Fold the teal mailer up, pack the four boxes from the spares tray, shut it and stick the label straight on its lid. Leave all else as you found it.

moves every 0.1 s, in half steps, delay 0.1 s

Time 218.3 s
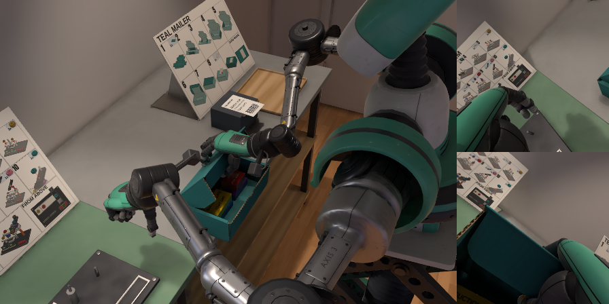C540 R490697466463591518418459540038t515521624i521573626m504574626r488578621l473587610e552642527 L453681407500600500575500434060t515491625i524416626m506416626r491460565l478461559e518632320

Rt500501500 L506502499502498499500t500498500i500502500m500503500
L536512491518492495500t500496500i500504500m500505500
L569526481536486491500m500505500
L587532473544482489500t500496500i500504500m500505500
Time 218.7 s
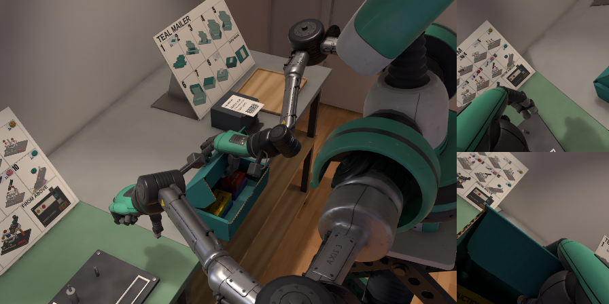C540 R490697466463591518418459540038t515521625i521573626m504574626r488578621l473587610e552642527 L458683406502600508577504436055t515489625i524419626m506419626r491460565l478461559e521628318

Rt500501500 L591534476546482488500t500496500i500505500m500505500
L589534477547482487500t500496500i500505500m500505500e574438491
L586534479546482488500t500496500i500506500m500505500e568470488
Rt500501500 L571528489538484490500t500496500i500506500m500505500e563522479
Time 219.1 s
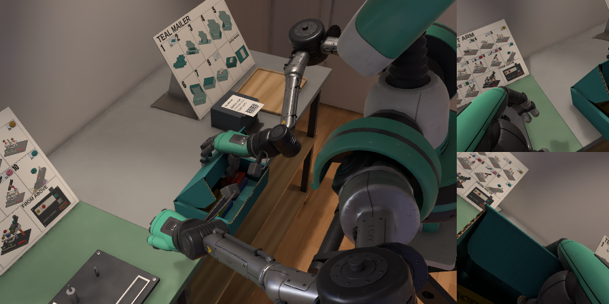C540 R490697466463591518418459540039t515520625i521574626m504575626r488578621l473587610e552642527 L476690403506591540585516450045t515485625i524424626m506425626r491460565l478461559e538609314

L555524506529490490500t500495500i500506500m500506500e553562476
L542524517525492492500t500495500i500506500m500506500e540568477
L542528521525492492500t500495500i500507500m500506500e529556486
L548534529529490492500t500495500i500507500m500506500e504542494
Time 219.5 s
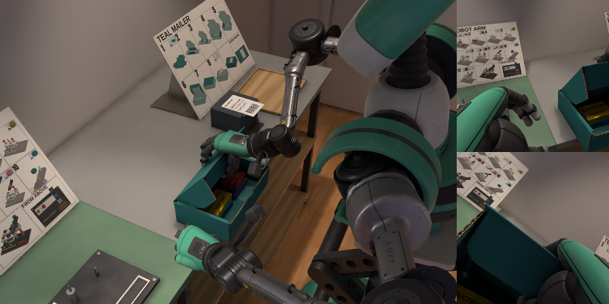C540 R490697466463591518418459540039t515520625i521574626m504575626r488578621l473587610e552642527 L487695404507580559590521461033t515479625i524431626m506432626r491460565l478461559e550618310

L556542539535486489500t500494500i500507500m500506500e467528501
L561548545539484489500t500494500i500507500m500506500
L565550548541482488500t500494500i500507500m500506500e402542519
L565548552543484487500t500494500i500507500m500506500e379562535
